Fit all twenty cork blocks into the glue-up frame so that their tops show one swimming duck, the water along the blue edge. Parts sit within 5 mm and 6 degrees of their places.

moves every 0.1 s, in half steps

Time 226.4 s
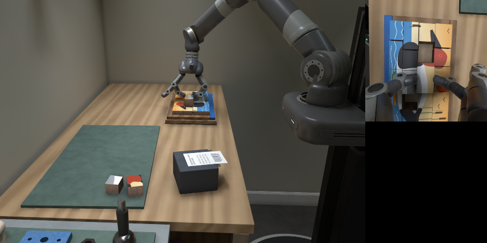C523 R509619617493597475400495507033t500469658i530613667m500525660r470613667e569501570

R500514504
R502514506
R502508504
hold
R500500500
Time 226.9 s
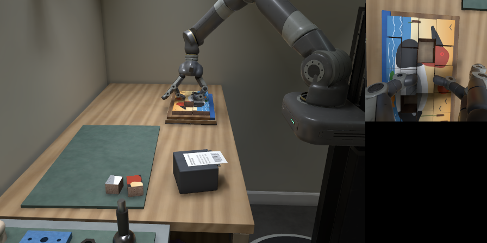C523 R509621618494597475400495507033t500469658i530613667m500525660r470613667e569502572

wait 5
R500502498
hold
R500500500
hold
Rt500501500i500505496r500505496
Ri500502498m500499500r500502498
R500502500t500499500i500501500m500501500r500501500
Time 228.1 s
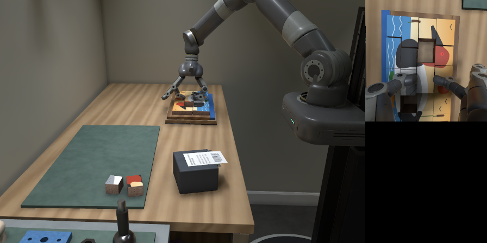C523 R509622617494597475400495507033t500469658i530613667m500525661r470613667e569502572

Rt500498500m500502500
Rt500496500m500504500
Rt500495501i500501500m500505500r500501500
hold
Rt500495501
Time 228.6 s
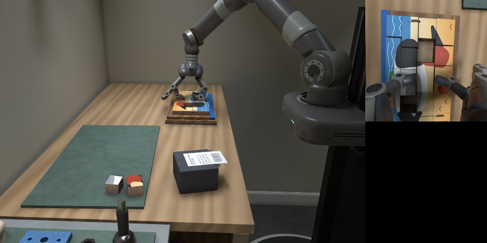C523 R509622617494597475400495507040t500467658i530614666m500530661r470614666e569503572

hold
hold
Rt500496501i500501499r500501499
hold
hold
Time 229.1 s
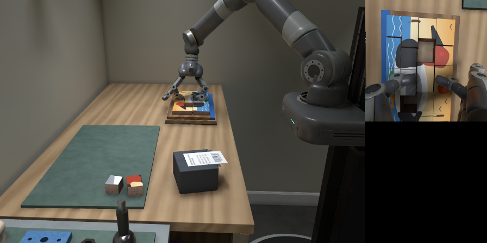C523 R509622617494597475400495507044t500464658i530610669m500531661r470610669e569503572

R498476492500502500500t500495502i500508494m500503499r500508494
R495454480500506500500i500511492r500511492
R486456455502512500500t500501500i500508494r500508494
R479474433504518500500t500503499i500505495r500505495
R470488409504524498500i500505496r500505496
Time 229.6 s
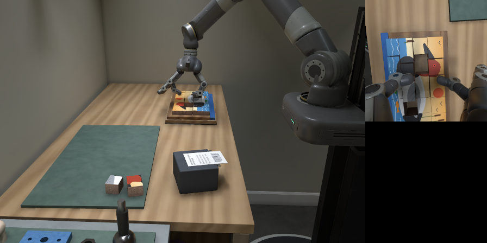C523 R506614609491597477401495515049t500461659i530617663m500534660r470618663e570494564

R465492388504530498500i500505496r500505496e501452436
R463494380504532498500
R463494380504532498500i500505496r500505496
R463494380504532498500i500504497r500504497
R461496380504532498500
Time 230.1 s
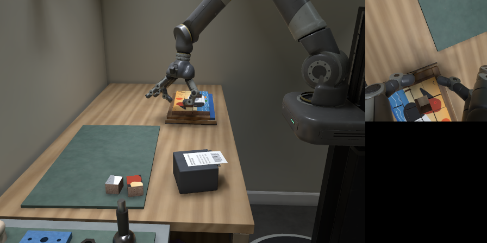C523 R495612574487598486412495547047t500463658i530623658m500534660r470623658e569483544

R463496382504532498500
R461498382504534498500
R461498380504534496500
R461498378504532496500
R461500380504532496500
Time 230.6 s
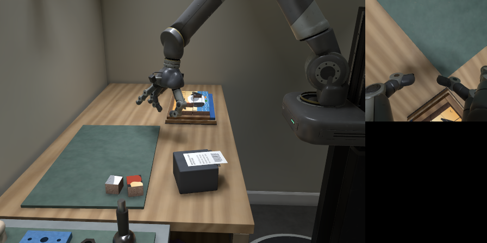C523 R485612541487599494431495572047t500463658i530625657m500534660r470625657e565478524

R461502382502532496500
R461502382502532496500
R463504382504532496500
R461504380502534496500
R461506380502534496500
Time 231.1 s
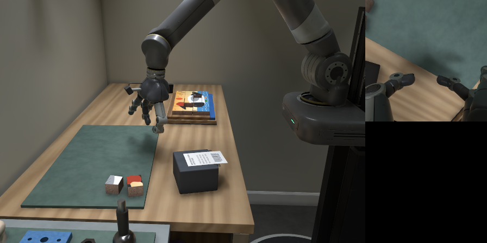C523 R474613508490600500457496590047t500463658i530625657m500534660r470625657e559481504

R461506382502532496500
R461508380502532496500
R461508380502532496500
R461510382500532496500
R461510384500532496500
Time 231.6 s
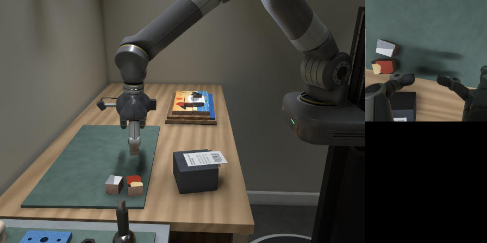C523 R464615476496600504487495599047t500463658i530625657m500534660r470625657e551492484

R463510386500532496500
R467510396500528496500
R472510415498524498500
R479508437498518498500
R484506455498512498500
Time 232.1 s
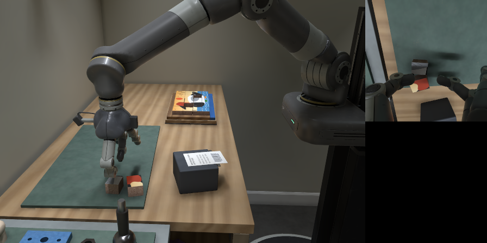C523 R457617453500600505510495599047t500463658i530625657m500534660r470625657e544507470

R489504471498506500500
R495502486
R498498496500502500500
hold
R500500500
hold
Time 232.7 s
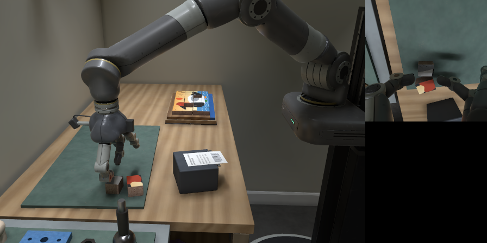C523 R455618449501600505513495599047t500463658i530625657m500534660r470625657e543510468

R500502500
R500514502498498502500
R498526504
R498530504
R498530500500498500500
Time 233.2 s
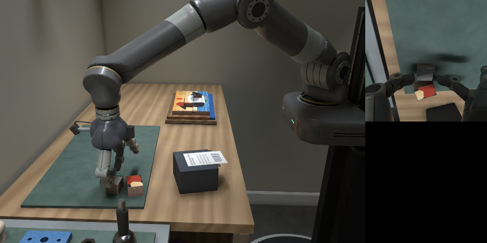C523 R455623449500600504512496599047t500463658i530625657m500534660r470625657e541512468

R500522500
R500514500
hold
hold
hold
Rt500504500m500496500
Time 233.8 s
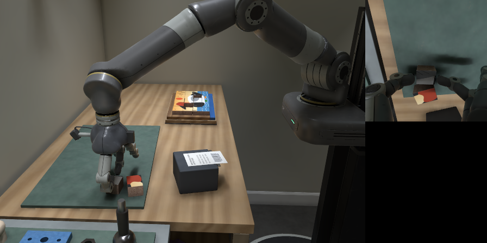C523 R455626449500600504512496599047t500463658i530625657m500534660r470625657e541513467

Rm500495500
Rt500504500
Rt500505500m500495500
Rt500506500m500495500
hold
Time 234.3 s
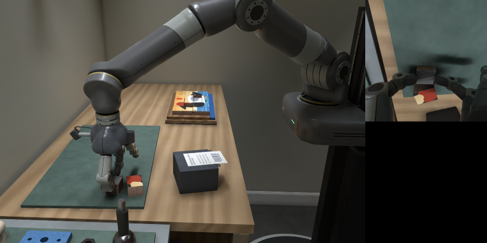C523 R455626449500600504512496599037t500469658i530625657m500529660r470625657e541513467

Rt500500499i500499501m500498499r500499501
Rt500500499i500496504r500496504
Ri500494505r500494505
hold
Ri500497502r500497502
Ri500497502r500497502
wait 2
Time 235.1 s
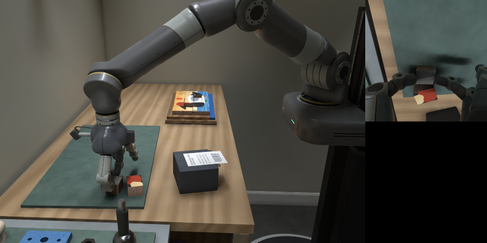C523 R455626449500600504512496599037t500468658i530617663m500528660r470617663e541513467

R500498500
R500492500
R500480500
R502468502
R504450508
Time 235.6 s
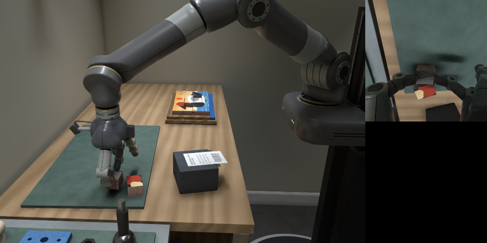C523 R455621449500600504512496599037t500468658i530616663m500528660r470616663e542511468

R507440518
R514452541500500498500
R521472563
R528486587502500496500
R535492604
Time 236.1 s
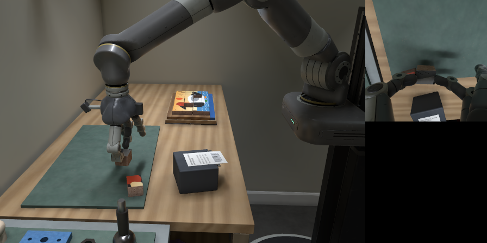C523 R460612466501600505512495599037t500468658i530616663m500528660r470616663e547500474

R537496612502498496500
R539496612502498496500
R539496612502498496500
R539496612502500496500
R539498612504500496500
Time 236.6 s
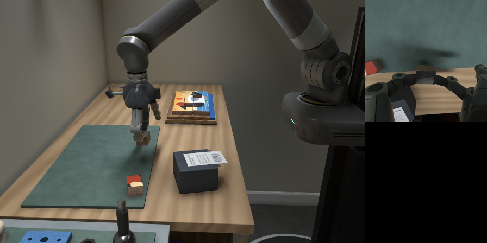C523 R470611494503600506510494599037t500468658i530616663m500528660r470616663e552490487

R539498612e512478549
R539498610502498496500
R539496612502498496500
R537498612502500496500
R539498612502500496500
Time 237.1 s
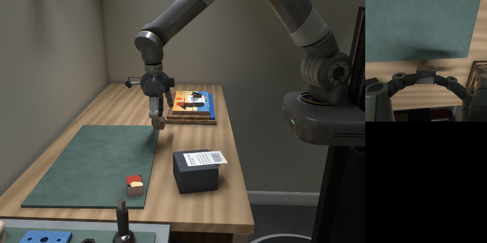C523 R482610528507599508509492599037t500468658i530616663m500528660r470616663e555485499

R539500612504498496500
R539500612
R539500612502500496500
R539500612502500496500
R537500612504500496500
